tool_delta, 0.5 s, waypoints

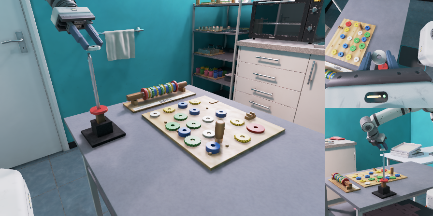R -210 76 639, 57 71 -41, -58 0 -81, 40. Base. Camera 389, -2 42 91, 100 4 0

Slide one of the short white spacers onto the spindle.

R489512492500500500490 B500500500
